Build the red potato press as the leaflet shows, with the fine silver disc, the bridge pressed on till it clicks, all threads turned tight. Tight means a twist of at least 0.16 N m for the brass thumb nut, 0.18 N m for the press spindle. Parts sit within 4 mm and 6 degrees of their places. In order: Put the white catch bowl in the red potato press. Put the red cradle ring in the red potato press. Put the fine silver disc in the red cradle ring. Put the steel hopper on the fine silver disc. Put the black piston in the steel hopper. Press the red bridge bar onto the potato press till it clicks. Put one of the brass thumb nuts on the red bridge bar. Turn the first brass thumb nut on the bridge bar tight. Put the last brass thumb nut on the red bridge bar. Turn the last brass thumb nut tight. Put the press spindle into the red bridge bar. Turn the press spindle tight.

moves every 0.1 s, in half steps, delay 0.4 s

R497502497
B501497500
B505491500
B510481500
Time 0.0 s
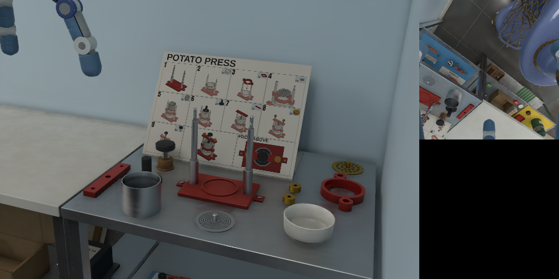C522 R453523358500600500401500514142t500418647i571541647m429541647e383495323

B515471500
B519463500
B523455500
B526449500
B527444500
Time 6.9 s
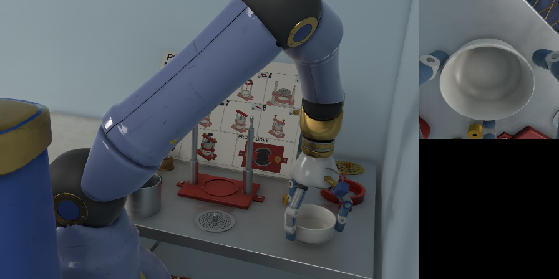C522 R552619445500600500402500520103t500443647i553530647m447530647e520512384

Rt500503500i495497500m505498500
Ri496497500m505498500
R498490499t500499500i500499500m500499500
R496480500t500503500i494497500m506496500
R482478507t500509499i487493499m512493499
R465484515t500514499i482491498m517490498
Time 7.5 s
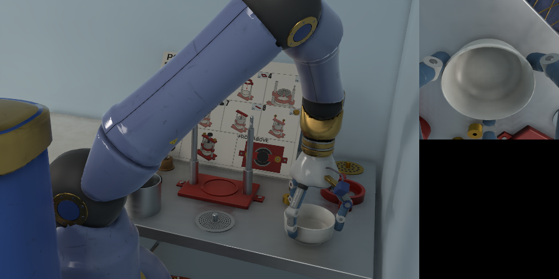C522 R552619445500600500402500520093t500444647i547527646m453527646e520512384

R438488527i483491498
R412488535i484490498e465470524
R396484541500512500500m517491498e454466534
R389482547499528502500e447466540
R393482557499546502500e449472550
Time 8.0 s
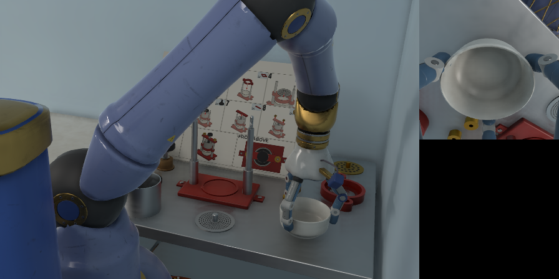C522 R545615448500600500402500521090t500445647i545526647m455526647e516509385

R401482570500558500500
R413486582502560501500
R429494585502556501500e495512559
R449498574501544503500e508520552
R466500557502530501500e505516542
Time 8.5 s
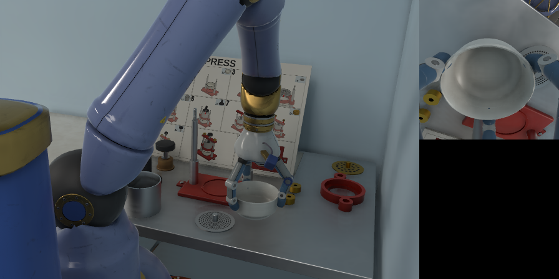C522 R520611459501600499410501543090t500445647i545526647m455526647e503501397

R481500533502516501500
hold
R500500500500502500500
hold
hold
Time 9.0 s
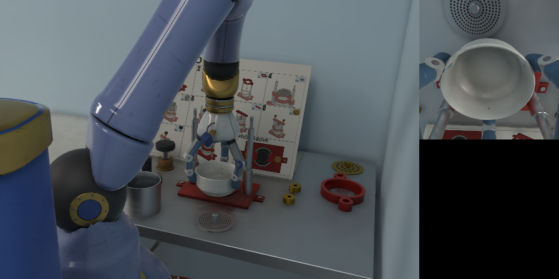C522 R505610478500600500434500575090t500445647i545526647m455526647e503504409

R507506523e526522511
R513514545e540538529
R519520555502500501500e534542537
R518520548
R511520529
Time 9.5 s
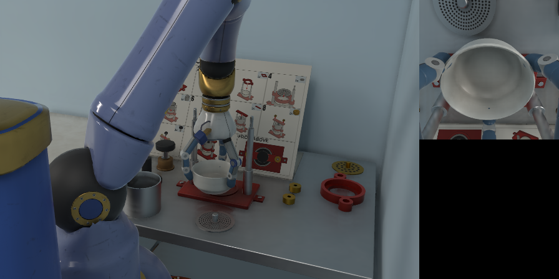C522 R505610478500600500435501576090t500445647i545526647m455526647e504505410

R503518512e515518511
R499512502
hold
hold
R500500500t500506500i492495500m508495500
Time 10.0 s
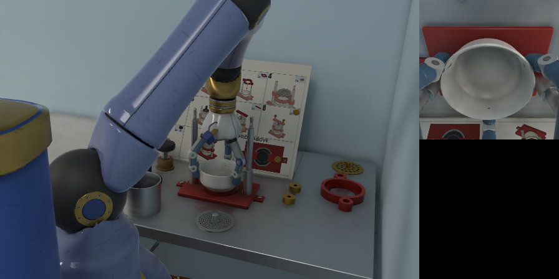C522 R509616489500600500435500576090t500445647i545526647m455526647e511514418

Rt500501500i500500501m500500501
Rt500499500i501500500m499500500
Rt500498500i501501500m499501500
Rt500498500i501501500m499501500
Rt500497500i502501500m498501500
Rt500493500i508504500m492504500
R500488500t500496500i505503500m495503500
R500466500t500493500i508505500m492505500
R502440495500502500500t500494500i507504500m493504500
